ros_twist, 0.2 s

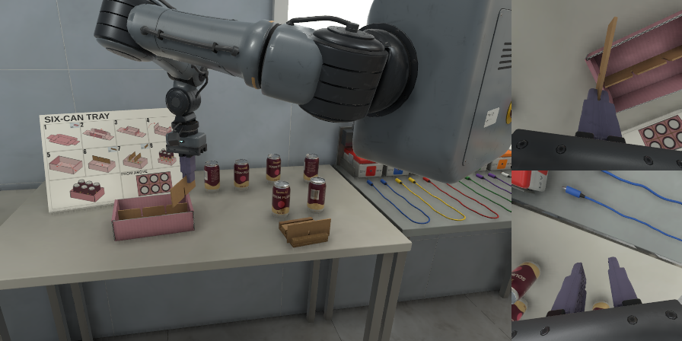R 339 -342 148, 1 0 -100, -100 -2 -1, 32. L 532 202 144, -1 0 -100, 86 52 -1, 2. Base. Camera -254 642 511, 70 -61 -36, -65 -76 2

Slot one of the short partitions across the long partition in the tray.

right_twist: {linear: {x: 0.000, y: 0.000, z: 0.000}, angular: {x: 0.00, y: 0.00, z: 0.00}}
right_gripper: {position: 0.032}
left_twist: {linear: {x: 0.172, y: 0.159, z: -0.040}, angular: {x: 0.03, y: -0.01, z: 0.63}}
left_gripper: {position: 0.000}
cmd_vel: {linear: {x: 0.000, y: 0.000}, angular: {z: 0.00}}
